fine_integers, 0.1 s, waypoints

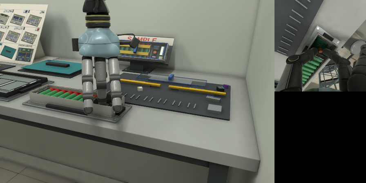R 609 49 42, 0 -8 -100, -23 -97 8, 16, tips 0 -20 176, 30 124 157, 0 18 178, -30 124 157. Base. Camera 467 -522 269, 37 86 -34, 92 -39 2
60921,4913,4167,30412,-3553,82,1565,0,-2047,17550,3035,12418,15717,0,1848,17766,-3034,12398,15732,0,0,0

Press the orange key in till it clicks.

60923,4914,4967,30499,-3510,23,957,0,-1647,17550,3034,12460,15674,0,1448,17766,-3034,12482,15675,50,6,4
